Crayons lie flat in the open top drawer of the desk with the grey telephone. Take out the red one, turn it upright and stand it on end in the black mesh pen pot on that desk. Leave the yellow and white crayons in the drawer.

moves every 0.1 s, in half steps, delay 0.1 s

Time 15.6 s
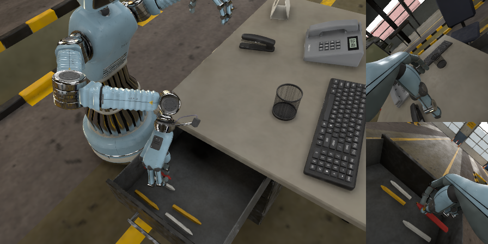C551 R469706361515598508457514411004t516577626i525597627m507599628r490564559l478563552e404640395 L509633470500600500420500560108t516477626i525345627m506345627r489344622l472344603e510633544

R545420525500476469500e462472502
R545426525500476469500e469472502
R546432526502478470500
R547438525502478470500
R547444525500478469500
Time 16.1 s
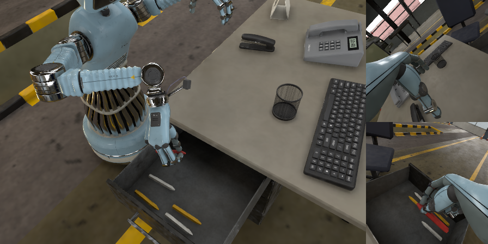C551 R482684368540590515483524404004t516577626i525597627m506599628r490565558l479562551e395633395 L509633470500600500420500560108t516477626i525345627m506345627r489344622l472344603e510634544

R547448525500476469500
R547450525502476470500
R550452527502478470500
R552454526500478469500
R552458526500478469500
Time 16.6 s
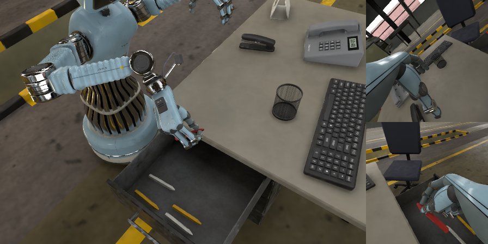C551 R497668375560576527511526404004t516577626i525597627m506599628r490565558l479562551e390633395 L509633470500600500420500560108t516477626i525345627m506345627r489344622l472344603e510634544

R552460526500478469500e497506497
R556462527500476469500e501504498
R558464528500476469500
R559466529500478469500
R560470528502478470500
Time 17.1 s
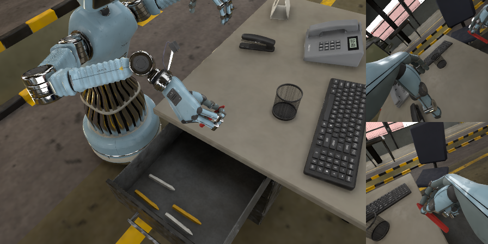C551 R513656384571556542539519410004t516577626i525597627m506599628r490565558l479562551e391635394 L509633470500600500420500560108t516477626i525345627m506345627r489344622l472344603e510633544

R565472529502478470500m500492496
R568472532500478469500
R572474533500478469500
R575478535502478467500e554528507
R581482538502478467500
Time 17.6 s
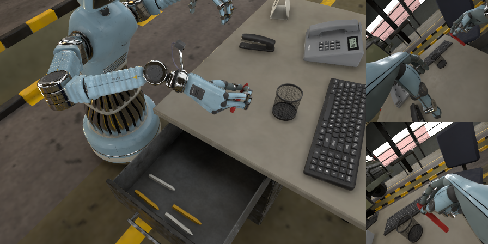C551 R531647393573535559561505421004t516577626i525597627m507599628r490565558l479562551e400641394 L509633470500600500420500560108t516477626i525345627m506345627r489344622l472344603e510633544

R587486540502478470500
R591490541502478470500
R598498542502480470500
R591504538502484476500
R571506531500488482500
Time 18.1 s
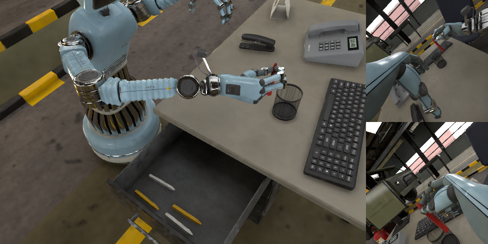C551 R555643405565513575576486437004t516577626i525597627m507599628r490565558l479562551e423647403 L509633470500600500420500560108t516477626i525345627m506345627r489344622l472344603e510633544

R543504521499494489500
R519504508
hold
hold
hold
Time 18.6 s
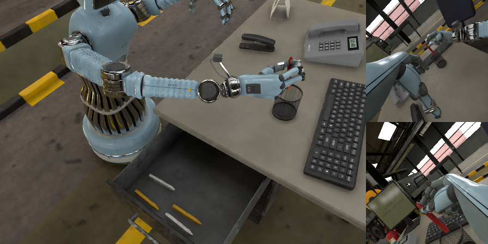C551 R565643410561508579578478442004t516577626i525597627m507599628r490565558l479562551e436649412 L509633470500600500420500560108t516477626i525345627m506345627r489344622l472344603e510633544

hold
R501518498503500500500
R503540497504500498500
R503554497505502497500
R503560497505502497500
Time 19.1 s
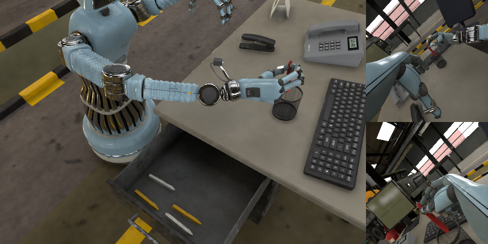C551 R566648410561506579578479441004t516577626i525597627m507599628r490565558l479562551e436653412 L509633470500600500420500560108t516477626i525345627m506345627r489344622l472344603e510634544

R501564498
R501562498501500498500
R501550498501500498500
R503540500
R500528500
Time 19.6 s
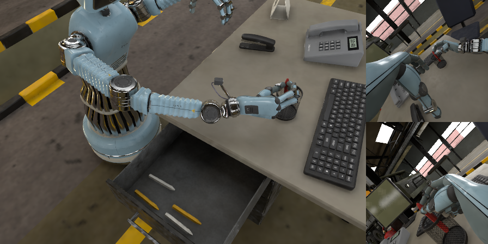C551 R566664409562503578577480440004t516577626i525597627m507599628r490565558l479562551e438665413 L509633470500600500420500560108t516477626i525345627m506345627r489344622l472344603e510634544

R500522500
R500510500
hold
hold
hold
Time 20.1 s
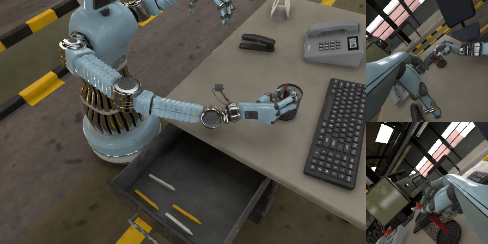C551 R567669409562503578577479440004t516577626i525597627m507599628r490565558l479562551e439668415 L509633470500600500420500560108t516477626i525345627m506345627r489344622l472344603e510634544

Rt501503499i500498500m500496498
R500494500t501500500i500499500m500499500
R500492500t500497500i500502500m500502500
R499490502t499495501i500504500m500505500
R497480500t499493502i500514500m500513500r500500502l500500502
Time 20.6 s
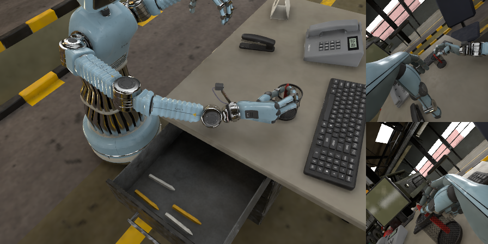C551 R567668409562503578577479440007t517575626i526598628m507600628r490565558l479562551e439668415 L509633470500600500420500560108t516477626i525345627m506345627r489344622l472344603e510634544

R494466500t500480501i500522500m500521499r500496505l500500504
R484444500t500471501i500530500m500525500r500499508l501499504
R476426498t500470499i500529499m500529499r500500505l502499507
R463422497t500481499i500520499r500500503l501500504e454456461
R452430498r500500503l500501503
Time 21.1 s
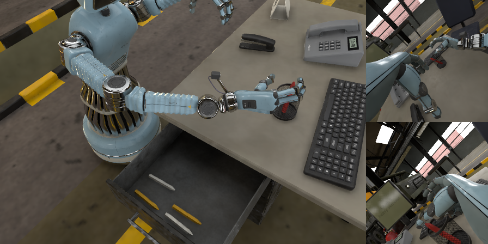C551 R563654408562503578577479439078t516540629i526635628m507635628r491563565l479561558e434661410 L509633470500600500420500560108t516477626i525345627m506345627r489344622l472344603e510634544

R454446498l500500502
R464466499r500500503
R482484500r500500503l501500502
Rr500500503
R497498503l501500501
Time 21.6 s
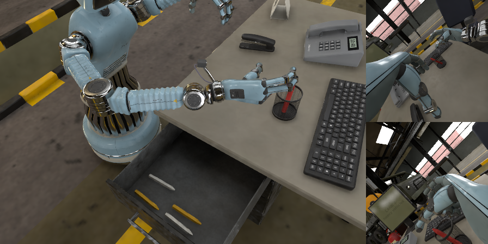C551 R554644408562503578577480439087t516537627i526641627m507641627r491563570l479562561e423657401 L509633470500600500420500560108t516477626i525345627m506345627r489344622l472344603e510634544

Rl501499501
hold
R500500500
hold
hold
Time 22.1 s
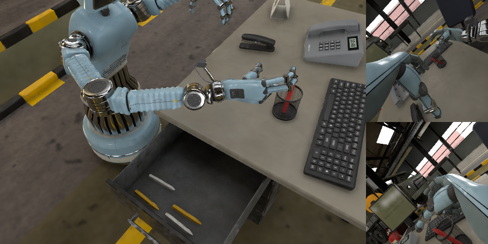C551 R554644408562503578577480440087t516537627i526641627m507641627r491562571l480561562e423657401 L509633470500600500420500560108t516477626i525345627m506345627r489344622l472344603e510634544

hold
hold
hold
hold
hold
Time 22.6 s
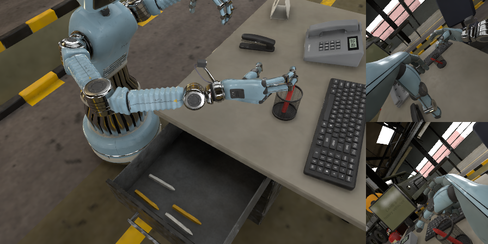C551 R554644408562503578577480440087t516537627i526641627m507641627r491562571l480561562e423657401 L509633470500600500420500560108t516477626i525345627m506345627r489344622l472344603e510634544

done
